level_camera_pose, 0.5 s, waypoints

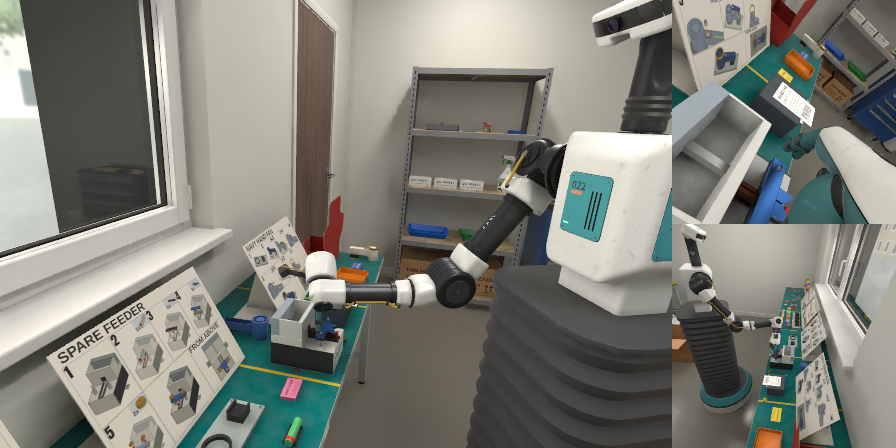R -10 537 925, 1 100 3, 24 -3 97, 96, tips 15 -12 123, 24 106 124, 7 106 125, -10 40 66, -21 39 60. Base. Camera 1424, 1 27 96, 100 -4 0
R498634481501600503524497597096t500500500i500500500m500500500r500500500l500500500 B500500500

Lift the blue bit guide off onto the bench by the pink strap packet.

R498640482501600503523497597096r500501500l500500499
